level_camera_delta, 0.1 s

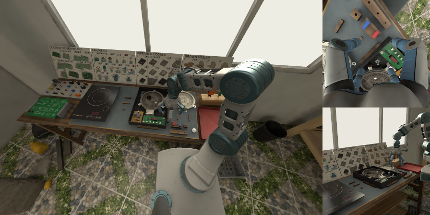R 62 622 399, -4 100 -3, -99 -4 13, 114, tips 0 -66 158, 67 0 158, 0 67 158, -67 0 158. Base. Head 3 55. Camera 763, 0 82 57, 100 0 0

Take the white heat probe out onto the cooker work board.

R488499515501500499479t500512500i488500500m500488500r512500500 B500500500 E500499
